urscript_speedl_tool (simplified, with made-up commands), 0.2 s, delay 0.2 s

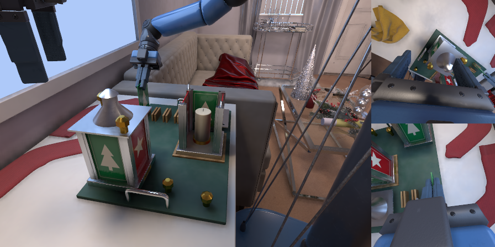R -155 260 690, -14 71 -69, -98 0 20, 6. L -210 82 318, -3 100 2, -23 -3 97, 94. Base. Camera 1179, 0 51 86, 100 0 0

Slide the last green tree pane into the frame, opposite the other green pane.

right: speedl(in_tool([0.109, -0.002, -0.103, -0.04, 0.00, 0.05]), a=5)
right: rq_move(255)
left: speedl(in_tool([0.000, 0.000, 0.000, 0.00, 0.00, 0.00]), a=5)
left: rq_move(0)
set_base([0.000, 0.000, 0.00])
